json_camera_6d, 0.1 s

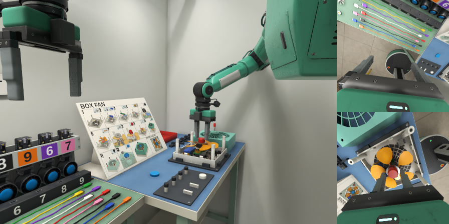R 151 109 937, -1 99 12, 71 10 -70, 41. L -204 -36 357, -1 99 13, 30 -12 95, 110. Base. Camera 336, 1 -99 -13
{"right": {"position": [0.151, 0.109, 0.937], "rotation": [0.707, -0.079, 0.703, 0.707, 0.097, -0.701], "gripper": 0.041}, "left": {"position": [-0.204, -0.036, 0.357], "rotation": [-0.955, -0.048, 0.292, 0.296, -0.121, 0.948], "gripper": 0.110}, "base": [0.000, 0.000, 0.000]}

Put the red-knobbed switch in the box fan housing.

{"right": {"position": [0.155, 0.088, 0.941], "rotation": [0.701, -0.088, 0.708, 0.713, 0.104, -0.693], "gripper": 0.030}, "left": {"position": [-0.204, -0.036, 0.357], "rotation": [-0.955, -0.047, 0.292, 0.296, -0.122, 0.947], "gripper": 0.110}, "base": [0.000, 0.000, 0.000]}
